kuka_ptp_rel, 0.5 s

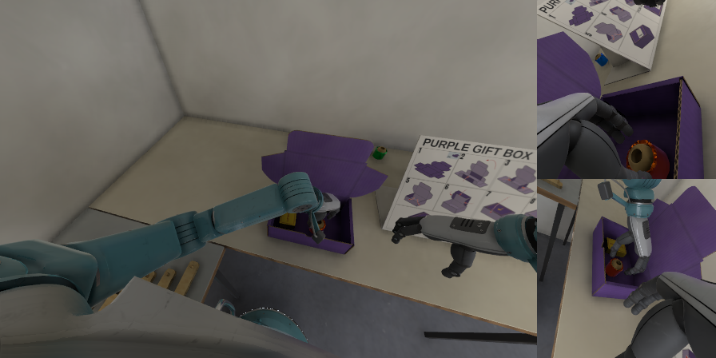R joints 52 77 -47 135 82 -65 -1, 364 -251 941, -8 -11 -99, 57 81 -14, 80, tips 15 0 125, 21 94 125, 4 94 126. L joints 41 9 -56 106 21 -81 22, 440 -52 840, 0 0 -100, -74 67 0, 51, tips 15 -14 124, 21 -79 126, 4 -80 126. Torso joints 284. Base. Head 17 50. Camera 151 23 1334, 61 19 -77, 30 -96 0

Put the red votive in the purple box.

R: GRIP(80.3)
L: PTP_REL {A1 3.41, A2 -1.36, A3 2.19, A4 1.60, A5 2.63, A6 -5.07, A7 0.03}
L: GRIP(51.4)
